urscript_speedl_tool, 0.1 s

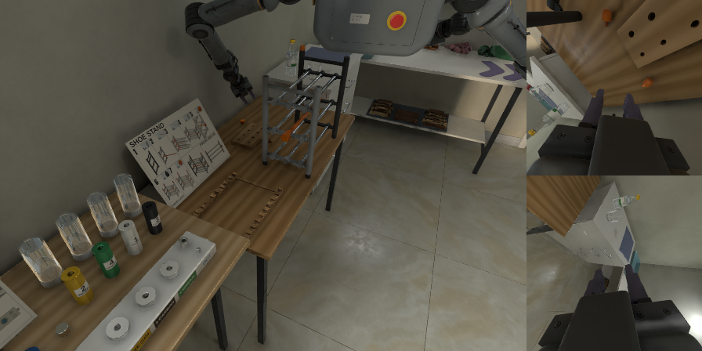R 673 394 1468, -39 50 77, -25 -87 43, 40. L -67 695 1512, 37 82 44, -87 47 -15, 37. Base. Camera 862, 0 62 78, 100 0 0

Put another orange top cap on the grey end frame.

speedl(in_tool([0.000, 0.000, 0.000, 0.00, 0.00, 0.00]), a=5) # right
rq_move(147) # right
speedl(in_tool([0.030, 0.168, 0.153, -0.65, 0.18, 1.14]), a=5) # left
rq_move(154) # left
set_base([0.000, 0.000, 0.00])
